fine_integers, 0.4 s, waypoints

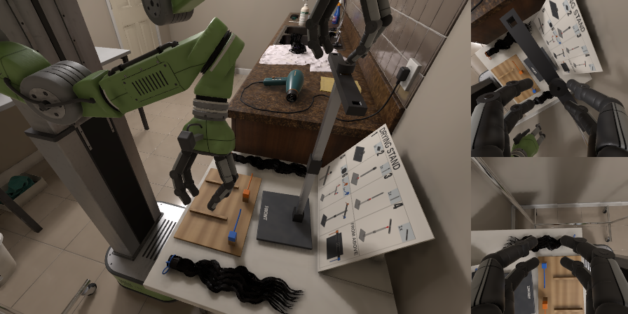R 441 -238 321, 0 -42 -91, -100 0 0, 32, tips 18 -24 146, 18 24 147, -18 24 147, -18 -24 147. L 638 -6 536, 11 1 -99, 85 -52 9, 48, tips 19 32 147, 18 -32 146, -18 -32 147, -18 32 146. Base. Camera 574 -477 650, -21 73 -65, 96 28 0
44058,-23799,32100,19796,-19831,4412,3239,1819,-2436,14618,1842,2403,14697,-1842,2440,14655,-1842,-2448,14653,63752,-624,53618,26983,15172,1617,4811,1866,3223,14663,1842,-3187,14643,-1842,-3155,14652,-1842,3162,14642,0,0,0

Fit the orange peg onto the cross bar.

43936,-23763,32172,19798,-19831,4434,3250,1823,-2365,14619,1842,2447,14639,-1842,2445,14599,-1842,-2437,14596,56854,2279,51288,27140,13652,3414,5175,1867,3387,14660,1842,-3416,14643,-1842,-3382,14650,-1842,3385,14641,0,5,0
